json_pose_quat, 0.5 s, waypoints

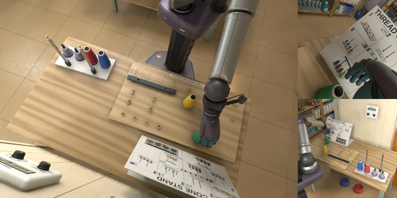R 513 487 149, 0 -1 -100, 71 70 -1, 58, tips 15 10 124, 21 83 125, 4 83 126, -12 83 121, -28 85 109. Base. Camera 764 361 871, -27 -20 -94, -65 76 2
{"arm": {"position": [0.513, 0.487, 0.149], "rotation": [0.001, -0.384, -0.923, 0.004], "gripper": 0.058, "thumb": [0.015, 0.010, 0.124], "index": [0.021, 0.083, 0.125], "middle": [0.004, 0.083, 0.126], "ring": [-0.012, 0.083, 0.121], "little": [-0.028, 0.085, 0.109]}, "base": [0.000, 0.000, 0.000]}

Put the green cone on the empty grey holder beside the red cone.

{"arm": {"position": [0.515, 0.492, 0.111], "rotation": [0.000, -0.380, -0.925, 0.000], "gripper": 0.059, "ring": [-0.012, 0.083, 0.122], "little": [-0.028, 0.086, 0.109]}}
